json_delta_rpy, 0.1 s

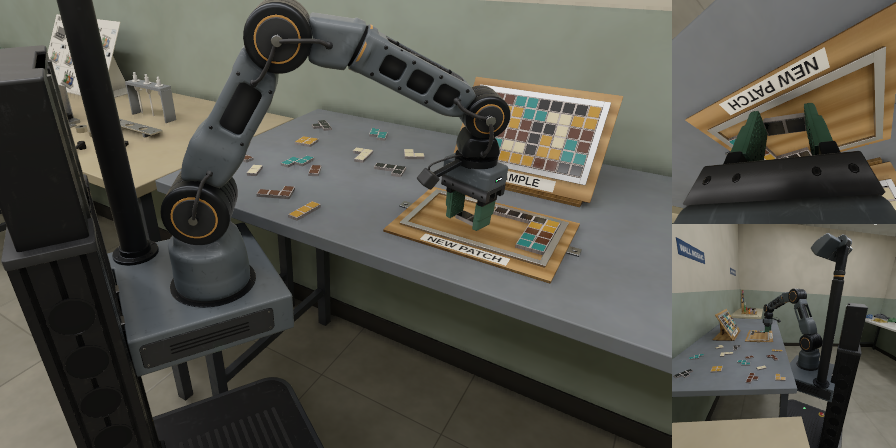R 488 -190 61, 0 1 -100, -24 97 1, 48. Base. Camera -66 -810 500, 37 79 -50, 90 -43 -1

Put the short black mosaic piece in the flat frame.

{"arm": {"position": {"x": 12.9, "y": -21.1, "z": -4.2}, "rotation": {"roll": -0.1, "pitch": 0.2, "yaw": 4.0}, "grip": 0.40}}
